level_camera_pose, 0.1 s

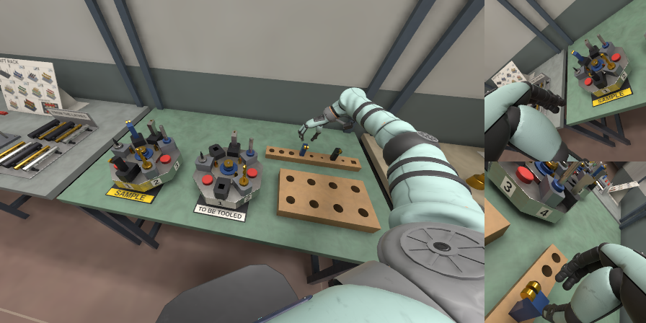R 298 451 555, 0 100 0, -98 0 19, 29, tips 12 19 105, 20 60 106, 5 60 105. L -391 158 42, 0 100 0, 33 0 -95, 81, tips 13 10 103, 18 -89 104, 3 -90 105. Base. Head -19 44. Camera 1433, 2 74 67, 100 -2 0
R574613389500600500402500519029t500500500i500500500m500500500 L402539261500600500533500405081t500500500i500500500m500500500 B500500500 E500500

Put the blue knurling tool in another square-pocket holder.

R574614389500600500402500519029t500499500
